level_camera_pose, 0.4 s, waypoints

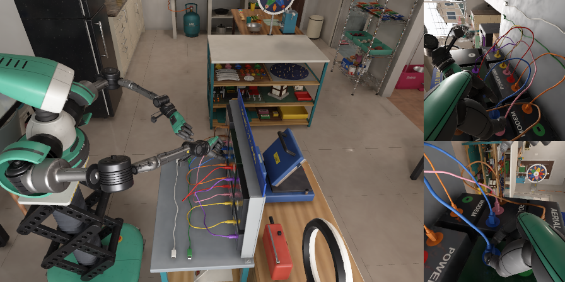R 66 850 958, 76 65 6, -7 -1 100, 3, tips 16 34 124, 16 60 125, 7 45 63, -10 43 56, -22 41 51. L -83 851 1096, 76 64 5, -6 0 100, 16, tips 15 -25 125, 15 -69 126, 6 -43 74, -10 -40 66, -21 -39 60. Base. Camera 1840, 1 62 78, 100 -2 0
R517712490576565506493499600003t500500500i500500500m500500500r500500500l500500500 L479713524576564505494500600016t500500500i500500500m500500500r500500500l500500500 B500500500

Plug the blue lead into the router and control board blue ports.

R519713489576565506493499600000t504534483i506465481r500499500l501499500 L479713524576564505494500600015t500501500l500500499
